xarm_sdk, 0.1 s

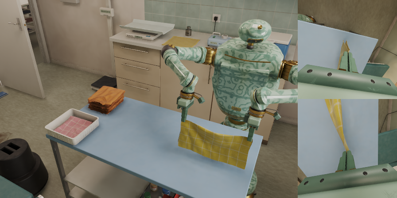R 577 -188 205, 19 1 -98, 98 0 19, 2. L 574 141 205, 18 0 -98, 98 1 18, 2. Base. Camera 1611 196 1001, -74 -42 -52, -49 87 -2
right.set_servo_cartesian([576.6, -188.2, 204.9, 169.0, -0.3, 90.1])
right.set_gripper_position(15)
left.set_servo_cartesian([574.3, 141.0, 205.4, 169.4, 0.3, 90.4])
left.set_gripper_position(15)
base.move(0.0, 0.0, 0.0)

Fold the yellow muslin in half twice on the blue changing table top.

right.set_servo_cartesian([571.5, -188.1, 194.2, 169.2, -0.8, 90.1])
right.set_gripper_position(5)
left.set_servo_cartesian([569.1, 141.3, 193.8, 169.4, 0.3, 90.4])
left.set_gripper_position(16)
base.move(0.0, 0.3, 0.0)
